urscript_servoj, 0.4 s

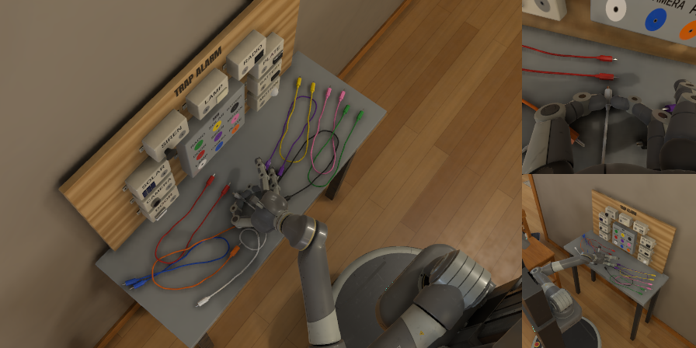R joints -94 105 -100 131 112 73 17, 634 208 12, 84 6 -54, 16 -98 15, 6, tips 0 -16 158, 30 112 167, 0 13 160, -30 120 161. Torso joints 498. Base. Camera 237 573 1490, 26 -29 -92, -70 -71 3
servoj([-1.6448, 1.8343, -1.7388, 2.2933, 1.9486, 1.2775, 0.2895])
rq_move(245)
set_thumb([0.000, -0.016, 0.158])
set_index([0.030, 0.112, 0.167])
set_middle([0.000, 0.013, 0.160])
set_ring([-0.030, 0.120, 0.161])
set_torso([0.498])
set_base([0.000, 0.000, 0.0000])

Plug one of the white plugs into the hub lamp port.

servoj([-1.6356, 1.7914, -1.7704, 2.2967, 1.9117, 1.2986, 0.2668])
rq_move(255)
set_thumb([0.000, 0.002, 0.146])
set_index([0.030, 0.099, 0.175])
set_middle([0.000, -0.015, 0.140])
set_ring([-0.030, 0.112, 0.167])
set_base([0.000, 0.000, 0.0004])
